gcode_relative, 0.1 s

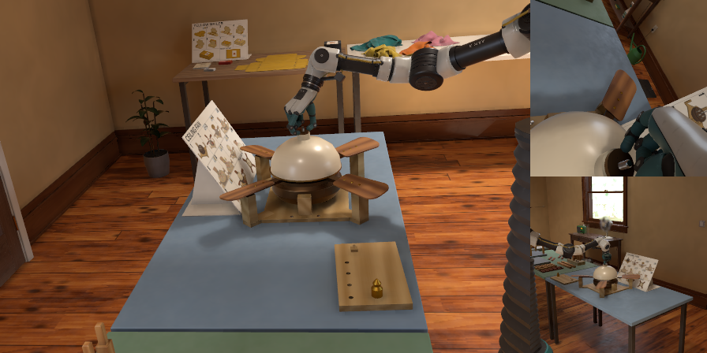R 473 -634 983, -2 -1 -100, 96 28 -2, 16, tips 17 26 107, 17 70 107, 6 45 63, -10 43 56, -22 42 51. Base. Camera 1140 863 1524, -31 -87 -38, -93 37 -9

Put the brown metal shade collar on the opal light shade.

G91 G1 X0.0 Y0.0 Z0.0 A0.0 B0.0 C0.0 S18.1
M100 (thumb) 0.0 -3.0 1.0
M100 (index) 0.0 2.6 0.1
